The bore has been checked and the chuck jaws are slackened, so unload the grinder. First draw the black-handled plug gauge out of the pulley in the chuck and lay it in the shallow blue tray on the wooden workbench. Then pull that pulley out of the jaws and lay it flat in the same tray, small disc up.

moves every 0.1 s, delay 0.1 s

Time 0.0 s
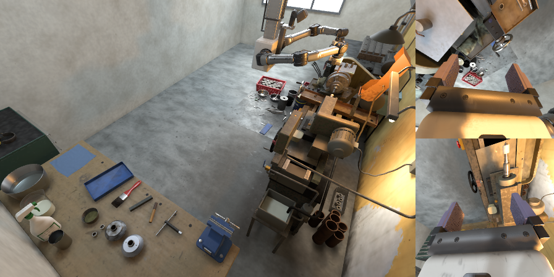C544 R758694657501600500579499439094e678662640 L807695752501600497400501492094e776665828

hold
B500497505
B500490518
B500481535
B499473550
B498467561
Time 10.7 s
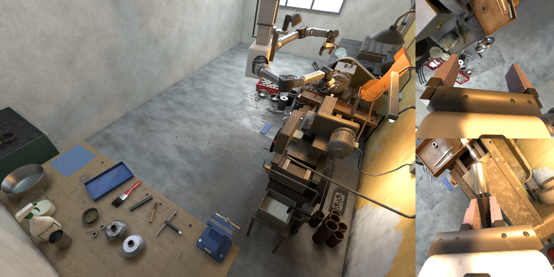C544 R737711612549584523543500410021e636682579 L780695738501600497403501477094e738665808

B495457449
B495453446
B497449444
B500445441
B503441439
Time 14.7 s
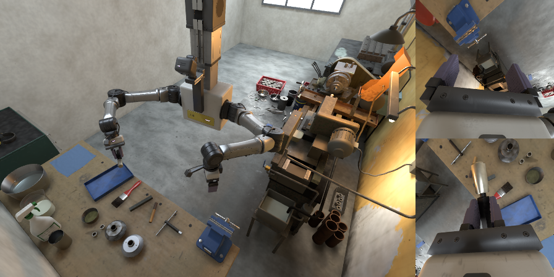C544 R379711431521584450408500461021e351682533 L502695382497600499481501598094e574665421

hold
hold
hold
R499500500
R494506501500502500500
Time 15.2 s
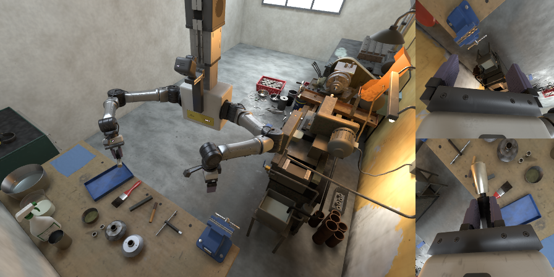C544 R378711431521584450408500461021e351682534 L502695382497600499482501598094e574665420

R487514502500504500500
R478525504500507500500
R471533505500509500500
R467539506500510500500
R465542507501511500500
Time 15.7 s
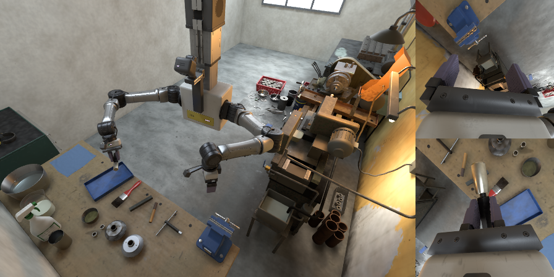C544 R369721433516584449405500470021e350687537 L502695382497600499482501598094e574665420

R464542507501511500500
R464541507500511500500
R464542507500511500500e499514505
R464542507500511500500e500512504
R464541507500511501500
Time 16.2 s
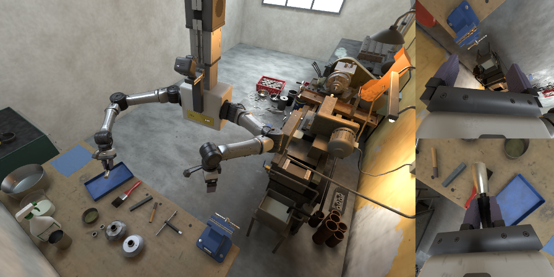C544 R350744436506585448401501490021e348695542 L502695382497600499482501598094e574665420

R464542507500511501500
R464542507501511500500
R464540506501511500500
R465537506500510500500
R468533506500508500500
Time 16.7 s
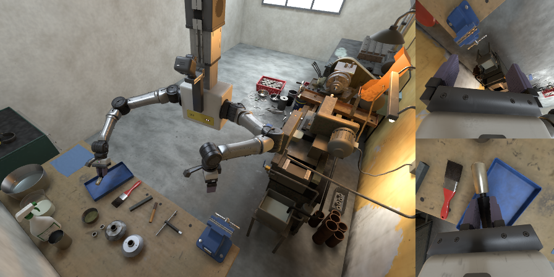C544 R331767440495586449401500510021e350704541 L502695382497600499482501598094e574664420

R475525505500506501500
R483516502500504501500
R492507500
R497501500
hold
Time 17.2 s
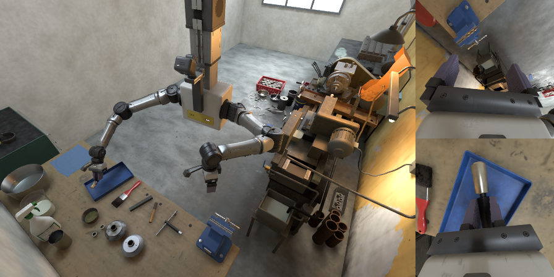C544 R319779443490586450402500520021e352711537 L502695382497600499482501598094e574664420

hold
R501506499
R501514499
R502521499
R502524499499500500500
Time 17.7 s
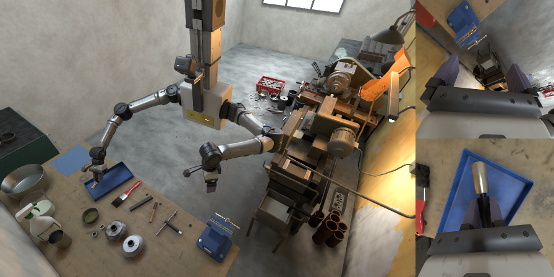C544 R319782443490586450402500520021e352713536 L501695382497600499482501598094e574664420

R501522499
R501518499
R500512499
R500509500
hold
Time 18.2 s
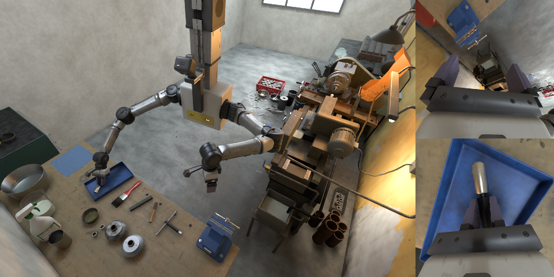C544 R320793442490585449402500520021e355719533 L502695382497600499482501598094e574664420

hold
R500501501500499500530
hold
hold
R500501500
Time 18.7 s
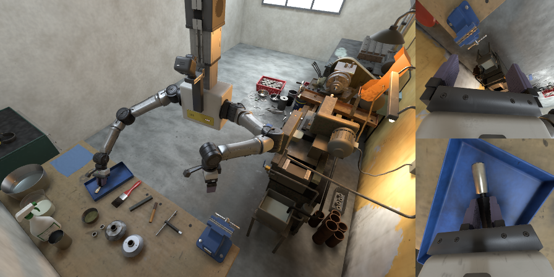C544 R320794442490586449402500519024e356719533 L501695382497600499482501598094e574664420

hold
hold
hold
hold
hold
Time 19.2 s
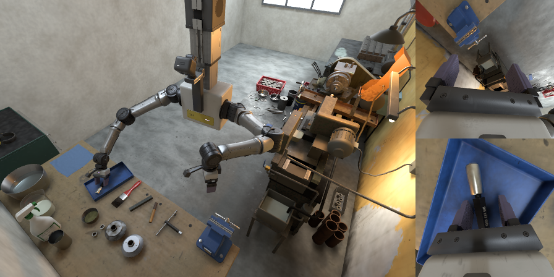C544 R320794442490586449402500519052e356720533 L501695382497600499482501598094e574664420

hold
hold
hold
hold
hold
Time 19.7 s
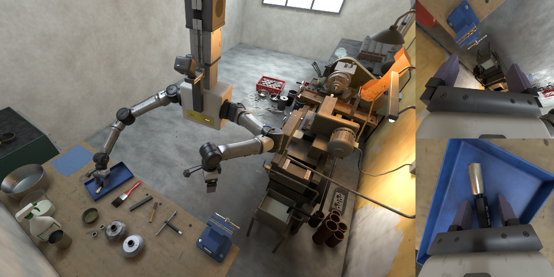C544 R320794442490586449402500519052e356720533 L501695382497600499482501598094e574664420

hold
R501491502499499501500
R504481503499496501500
R507470504499493502500
R512463503499490503500e488477519
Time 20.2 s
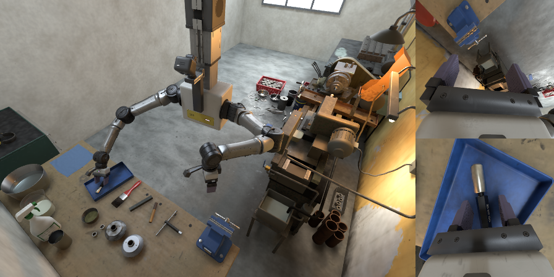C544 R321790443491585448401499517052e354717535 L502695382497600499482501598094e574664420

R522460499498487503500e489476517
R530462494497484504500
R535464490497482505500
R538465488497481505500
R538465488498482504500
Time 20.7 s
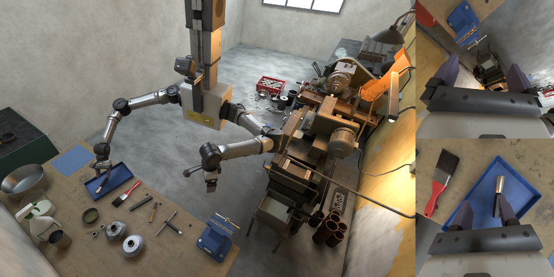C544 R333770441498582443401492492052e349707543 L501695382497600499482501598094e574665420

R537466488498482504500
R538466488497482504500
R538466488497482504500
R538466488497482505500
R538467488497482505500
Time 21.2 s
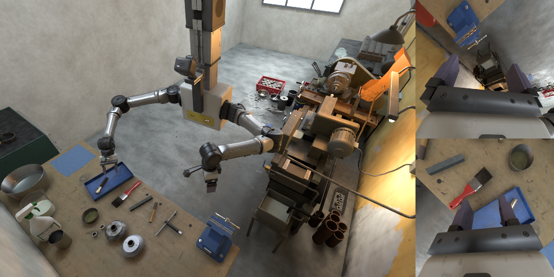C544 R354752435511580441410482460052e349701543 L501695382497600499482501598094e574665420

R537466489497482504500e502487487
R537466489498482504500e503486485
R538466488497482505500e504487482
R538467489497482505500e504488483
R538466489497482504500e506488480
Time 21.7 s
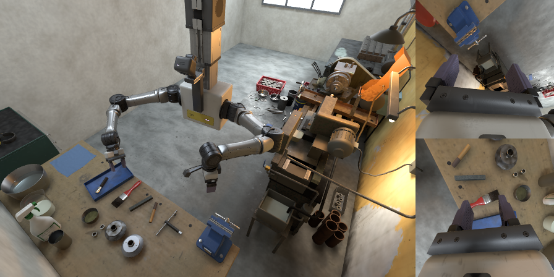C544 R374734428523579443430472434052e350694536 L501695382497600499482501598094e574664420

R536466489497482504500e507488479
R537466489497482505500e508485479
R536468490498483505500
R533470491498484504500
R527474492498487503500
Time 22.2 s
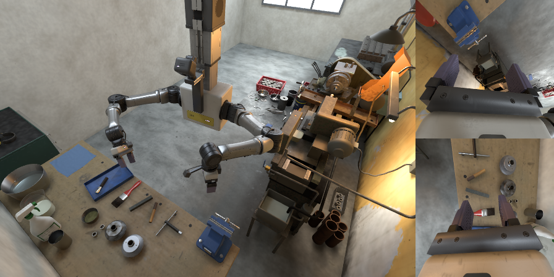C544 R396714422535579449461463416052e355686522 L502695382497600499482501598094e574665420

R520482494498491502500
R513488496499494501500
R506495499500497501500
hold
hold
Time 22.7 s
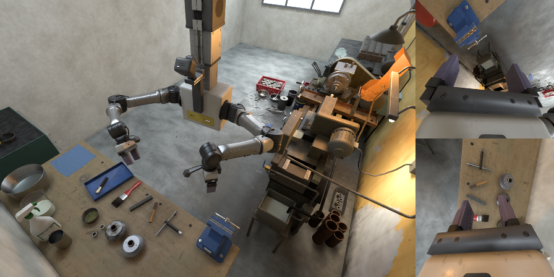C544 R403707420539579452474460412052e357683518 L501695382497600499482501598094e574665420

hold
B499500501
B497500503
B494501506
B491501509
B487501512
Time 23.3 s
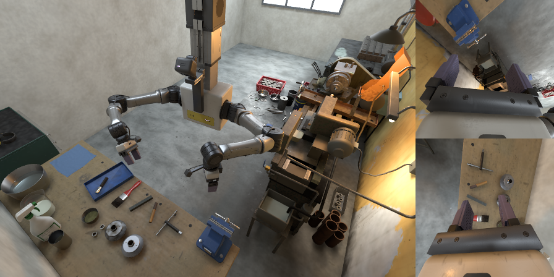C544 R405707420539579453474460412052e358683517 L503695383497600499481501598094e575665422

B484502515
B480503518
B477503521
B474504524
B470506527
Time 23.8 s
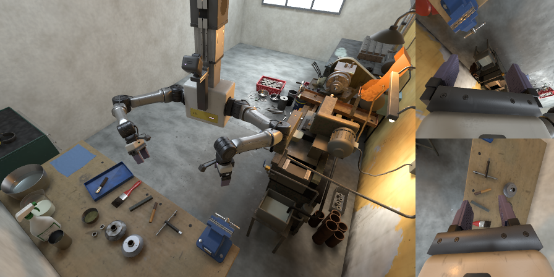C544 R418707422542579455480460411052e365683517 L518695391497600498475501597094e588665435

B467507530
B464508532
B460509534
B457511537
B454514539
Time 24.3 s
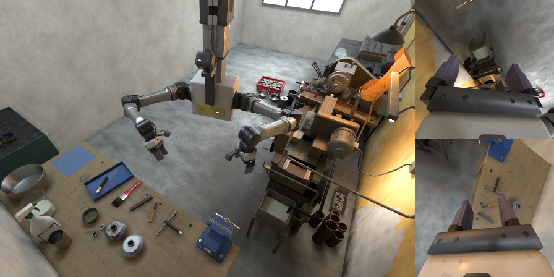C544 R443707429547579460490460409052e380683517 L547695410497600498464501593094e611665461

B452516541
B449519543
B447521546
B444524547
B443528549
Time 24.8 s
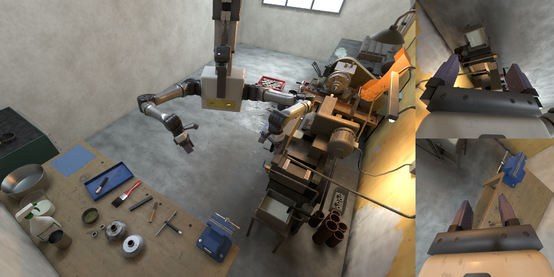C544 R482707443553579468504460408052e405683520 L587695440497600498450501587094e642665501

B441531550
B440534551
B440538552
B440541553
B440544554
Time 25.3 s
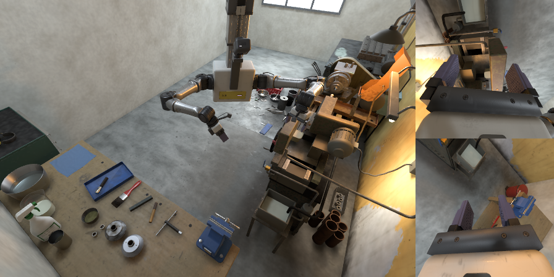C544 R530707467558579479522460411052e441683528 L634695484498600497435501576094e677665553

B441547555
B443550555
B445553555
B447555556
B449556555
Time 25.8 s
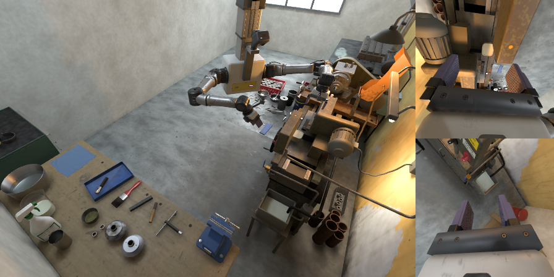C544 R585707500561579491539460417052e485683541 L683695537498600497420501561094e711665614

B452558555
B455560554
B459560553
B462560552
B466560552
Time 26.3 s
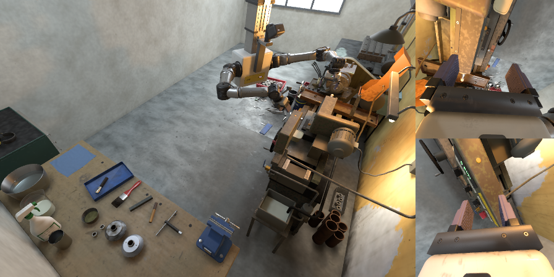C544 R638707539562579503555460427052e532683559 L727695596499600496410501543094e738665677

B469559551
B472557549
B476556548
B479555546
B482552544
